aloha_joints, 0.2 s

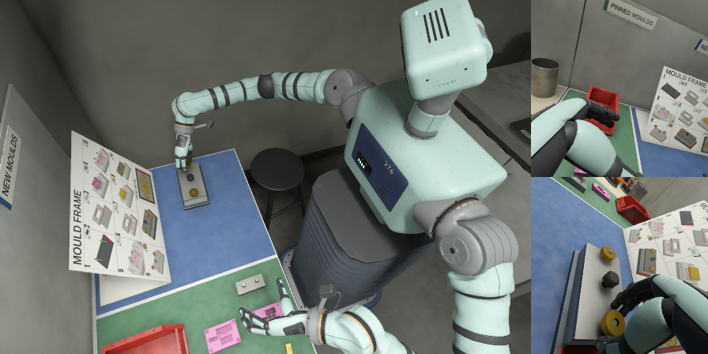R joints 33 59 -21 76 114 -79 -30, 521 -379 868, -1 0 -100, 58 82 -1, 34, tips 13 16 105, 21 63 105, 6 62 105. L joints 13 54 -9 136 64 -62 113, 439 164 1029, 21 -87 -44, -94 -30 15, 81, tips 13 10 103, 18 -89 104, 3 -89 105. Torso joints 265. Base. Camera 512 307 1682, -23 -54 -81, -94 34 4
[0.233, 0.941, -0.155, 2.371, 1.121, -1.077, 1.973, 1.00, 0.013, 0.010, 0.103, 0.018, -0.089, 0.104, 0.003, -0.089, 0.105, 0.578, 1.036, -0.369, 1.330, 1.987, -1.372, -0.529, 0.43, 0.013, 0.016, 0.105, 0.021, 0.063, 0.105, 0.006, 0.062, 0.105, 0.265, 0.000, 0.000, 0.000]

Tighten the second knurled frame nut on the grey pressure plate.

[0.232, 0.941, -0.154, 2.371, 1.122, -1.076, 1.972, 1.00, 0.013, 0.010, 0.103, 0.018, -0.089, 0.104, 0.003, -0.089, 0.105, 0.744, 0.959, -0.421, 1.070, 2.229, -1.741, -0.869, 0.36, 0.013, 0.020, 0.105, 0.020, 0.059, 0.105, 0.006, 0.059, 0.105, 0.265, 0.000, 0.000, 0.000]
